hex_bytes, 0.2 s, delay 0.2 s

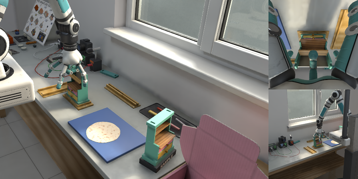R -257 563 1115, 0 100 0, 24 0 97, 134, tips 0 -122 126, 110 -35 131, 48 66 147, 13 -17 94, -78 -25 146. Base. Camera 1461, 3 47 88, 100 -7 0

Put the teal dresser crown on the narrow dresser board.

8C976C7FF80580078F271800800800800800800800800800800800800800800800800800800
